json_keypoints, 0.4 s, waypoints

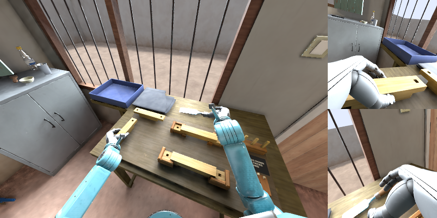R 506 -300 187, 79 22 -58, 26 -96 0, 56, tips 15 11 124, 21 82 125, 4 82 126. L 550 165 44, 68 -45 -58, -54 -84 0, 34, tips 15 -21 124, 21 -69 125, 4 -70 126. Base. Head -9 43. Camera 147 -12 576, 72 -11 -68, -15 -99 0
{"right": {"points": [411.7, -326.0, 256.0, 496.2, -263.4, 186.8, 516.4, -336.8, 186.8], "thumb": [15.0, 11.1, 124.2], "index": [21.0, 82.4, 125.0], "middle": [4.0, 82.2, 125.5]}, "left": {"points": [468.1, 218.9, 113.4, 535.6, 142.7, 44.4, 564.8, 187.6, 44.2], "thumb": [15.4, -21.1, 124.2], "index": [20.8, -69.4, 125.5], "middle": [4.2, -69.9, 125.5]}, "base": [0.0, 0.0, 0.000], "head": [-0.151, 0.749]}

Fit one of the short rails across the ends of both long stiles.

{"right": {"points": [411.8, -326.0, 255.9, 496.3, -263.4, 186.7, 516.5, -336.7, 186.7], "thumb": [15.0, 10.4, 124.1], "index": [21.0, 82.5, 125.0], "middle": [3.9, 82.8, 125.5]}, "left": {"points": [467.1, 215.4, 157.2, 538.8, 145.3, 88.4, 559.9, 177.8, 88.2], "thumb": [19.2, -57.7, 110.5], "index": [20.0, -45.1, 117.3], "middle": [4.9, -55.8, 121.0]}}
